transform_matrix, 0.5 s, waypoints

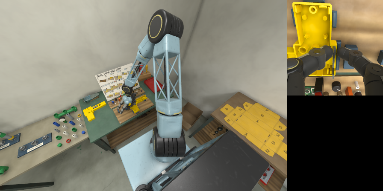R 543 7 49, 1 5 -100, -3 100 5, 6, tips 0 -16 175, 30 112 167, 0 13 178, -30 113 167. Base. Camera 6 164 875, 55 -32 -77, -51 -86 0
matrix: -0.999 -0.033 0.008 0.543 -0.032 0.998 0.050 0.007 -0.010 0.050 -0.999 0.049; gripper: 0.006; thumb: 0.000 -0.016 0.175; index: 0.030 0.112 0.167; middle: 0.000 0.013 0.178; ring: -0.030 0.113 0.167
base: 0.000 0.000 0.000

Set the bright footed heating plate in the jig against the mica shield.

matrix: -0.999 -0.033 0.008 0.543 -0.032 0.998 0.050 0.007 -0.010 0.050 -0.999 0.063; gripper: 0.007; thumb: 0.000 -0.016 0.176; index: 0.030 0.124 0.158; middle: 0.000 0.014 0.178; ring: -0.030 0.126 0.157
base: 0.000 0.000 -0.001
